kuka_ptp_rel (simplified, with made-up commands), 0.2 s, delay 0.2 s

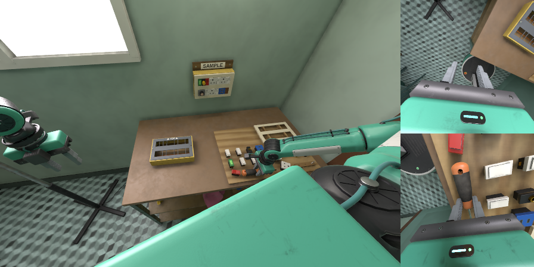R joints 69 90 -116 126 57 -53 -26, 296 -448 32, 0 0 -100, 96 -29 0, 26. L joints 88 59 -81 119 93 -97 59, 497 277 317, -1 0 -100, -1 -100 0, 48. Torso joints 703. Base. Head -24 49. Camera 125 -33 712, 60 -27 -75, -41 -91 0

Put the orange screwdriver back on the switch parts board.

R: PTP_REL {A1 0.05, A2 -0.07, A3 0.07, A4 -0.14, A5 0.41, A6 -0.07, A7 -0.28}
R: GRIP(45.8)
